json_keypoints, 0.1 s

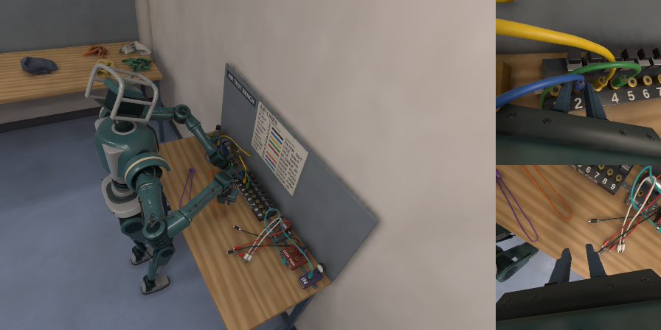R 314 -415 287, 21 20 -96, 69 -73 0, 27. L 578 -143 63, 65 -23 -72, -33 -94 0, 23. Base. Camera -137 -1104 1344, 44 56 -70, 85 -51 13
{"right": {"points": [289.5, -438.6, 401.5, 298.4, -397.8, 286.6, 330.5, -431.7, 286.6]}, "left": {"points": [499.3, -115.3, 149.3, 570.6, -163.1, 62.7, 584.8, -122.7, 62.7]}, "base": [0.0, 0.0, 0.000]}

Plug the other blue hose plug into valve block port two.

{"right": {"points": [289.1, -438.3, 401.4, 298.1, -397.5, 286.5, 330.2, -431.5, 286.5]}, "left": {"points": [499.7, -114.7, 150.3, 570.0, -164.3, 63.4, 585.5, -120.2, 63.4]}, "base": [0.0, -0.1, 0.000]}
